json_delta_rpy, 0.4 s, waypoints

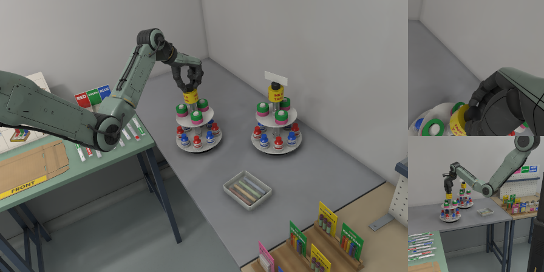R 757 21 284, 0 1 -100, 94 -33 0, 24, tips 19 34 148, 31 77 150, 8 76 149, -13 51 68. Base. Camera -107 -656 893, 63 47 -62, 50 -85 -14

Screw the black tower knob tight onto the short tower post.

{"arm": {"position": {"x": 0.9, "y": -0.3, "z": -0.4}, "rotation": {"roll": -0.4, "pitch": 0.4, "yaw": -34.7}, "grip": 0.07, "thumb": {"thumb_x": 1.0, "thumb_y": 12.2, "thumb_z": -3.0}, "index": {"index_x": -0.9, "index_y": -5.2, "index_z": -1.3}, "middle": {"middle_x": -0.2, "middle_y": -6.4, "middle_z": -2.5}, "ring": {"ring_x": 0.0, "ring_y": -0.7, "ring_z": 0.4}}, "base": {"forward": 0.2, "left": 0.0, "turn_left": 0.0}}
